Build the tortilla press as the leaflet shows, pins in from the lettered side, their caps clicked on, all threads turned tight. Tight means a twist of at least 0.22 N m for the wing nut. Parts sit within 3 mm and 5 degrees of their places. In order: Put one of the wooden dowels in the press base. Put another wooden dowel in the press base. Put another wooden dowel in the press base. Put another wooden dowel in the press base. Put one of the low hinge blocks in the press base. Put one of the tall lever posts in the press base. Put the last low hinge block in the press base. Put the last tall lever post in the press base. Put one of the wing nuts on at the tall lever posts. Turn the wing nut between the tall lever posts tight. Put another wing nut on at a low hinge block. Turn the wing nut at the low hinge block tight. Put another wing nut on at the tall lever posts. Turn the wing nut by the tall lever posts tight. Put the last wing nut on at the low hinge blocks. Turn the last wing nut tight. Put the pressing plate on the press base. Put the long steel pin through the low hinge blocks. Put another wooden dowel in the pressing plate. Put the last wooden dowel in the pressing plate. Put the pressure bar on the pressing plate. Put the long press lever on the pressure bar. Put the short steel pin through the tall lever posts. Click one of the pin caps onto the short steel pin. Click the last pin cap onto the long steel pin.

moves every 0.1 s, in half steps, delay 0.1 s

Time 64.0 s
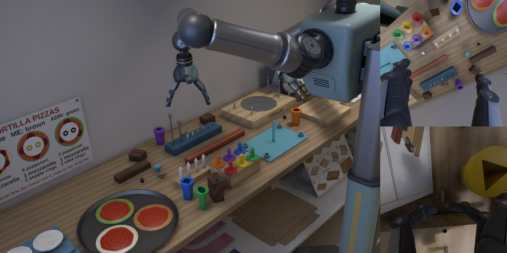C528 R618728751515599507569495428016t500482629i523603629m500516630r477603629e659609720 L488655599500600500400500490126t500576645i523426647m500426647r477426647e501569528

R503514499
R501514498
R501514498
R501512498
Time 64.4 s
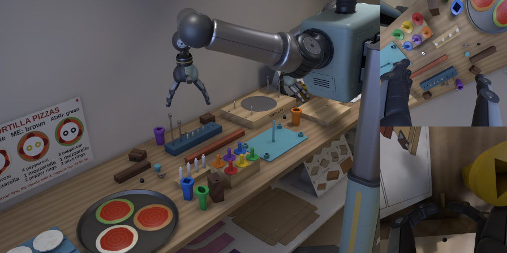C528 R618731751515599507569495428016t500482629i523603629m500516630r477603629e658611720 L488655599500600500400500490126t500576645i523426647m500426647r477426647e501569528

R499510497
R501508498
R501506498
hold
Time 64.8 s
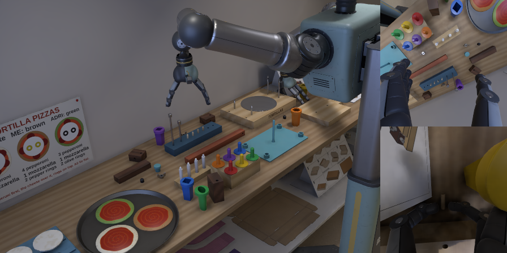C528 R618733751515599507569495428016t500482629i523603629m500516630r477603629e657612719 L488655599500600500400500490126t500576645i523426647m500426647r477426647e501569528

hold
hold
R503500499
R503502499
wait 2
Rt500503500m500497500
Rt500504500m500495500
R502500497t500504500
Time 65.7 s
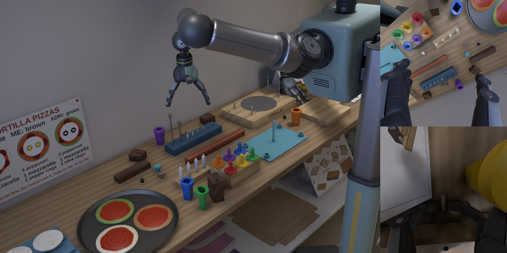C528 R618733751515599508569495428011t500485628i523603629m500514630r477603629e657612719 L488655599500600500400500490126t500576645i523426647m500426647r477426647e501569528

Rt500504500m500495500
Rm500495500
Rt500503500m500495500
Rt500503500m500498500
